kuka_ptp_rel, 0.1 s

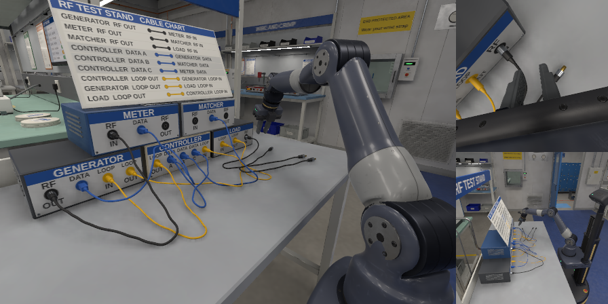R joints 36 47 47 3 62 -8, 610 -387 92, 36 -20 -91, -48 -88 0, 25. Torso joints 376. Base. Camera 87 426 319, 63 -71 -33, -74 -67 2

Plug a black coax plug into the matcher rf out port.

PTP_REL {A1 -0.68, A2 -0.13, A3 0.50, A4 -4.07, A5 0.22, A6 9.70}
